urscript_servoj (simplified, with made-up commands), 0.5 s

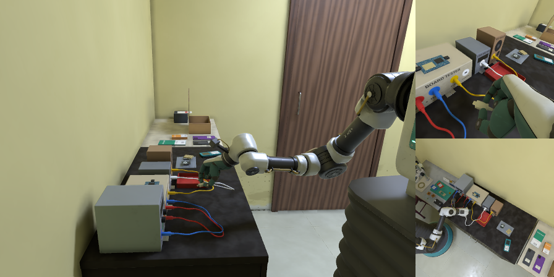R joints -4 37 108 1 -74 95, 450 -464 77, 42 13 -90, 29 -96 0, 5, tips 18 31 107, 18 57 109, 7 45 63, -11 43 56, -22 42 51. Torso joints 457. Base. Camera 595 436 538, -17 -94 -30, -98 17 1
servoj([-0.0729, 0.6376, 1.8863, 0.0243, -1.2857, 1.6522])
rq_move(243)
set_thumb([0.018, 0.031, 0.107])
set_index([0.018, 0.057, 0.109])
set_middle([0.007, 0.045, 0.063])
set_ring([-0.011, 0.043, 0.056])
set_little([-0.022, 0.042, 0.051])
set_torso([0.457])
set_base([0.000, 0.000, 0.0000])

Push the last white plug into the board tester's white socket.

servoj([0.2885, 0.4332, 1.3821, -0.2659, -1.3284, 1.7958])
rq_move(255)
set_thumb([0.017, 0.033, 0.104])
set_index([0.020, 0.049, 0.104])
set_base([0.000, 0.000, 0.0001])
